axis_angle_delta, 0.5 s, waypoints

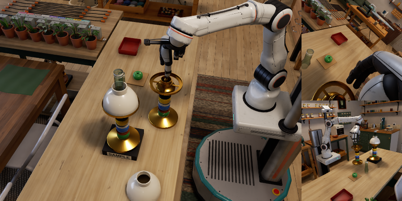R 546 191 321, 0 0 -100, 23 -97 0, 58, tips 21 27 177, 34 106 178, 9 106 178, -14 57 94, -30 56 85. Base. Camera 459 1119 1052, 11 -70 -71, -98 -18 2

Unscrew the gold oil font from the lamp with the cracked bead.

position: -0.6 0.3 -2.4; rotation: -0.08 0.52 -0.85 1.4; gripper: 5.8; thumb: 0.0 0.0 0.0; index: 0.0 -0.1 0.0; ring: 0.0 0.0 0.0; little: 0.1 0.1 -0.1
base: 0.0 0.0 0.0
